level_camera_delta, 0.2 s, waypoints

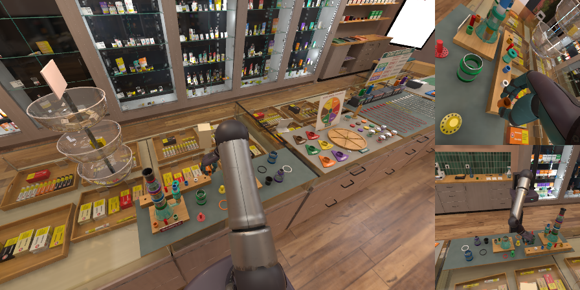R -43 760 622, 0 100 1, -99 0 -16, 14, tips 15 31 124, 24 61 126, 7 60 125, -10 41 58, -22 40 53. Base. Camera 865, 0 67 75, 100 0 0

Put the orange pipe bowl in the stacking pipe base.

R555488470499495500486t501512497i499495498m500494498r500501498l500501498 B500500500
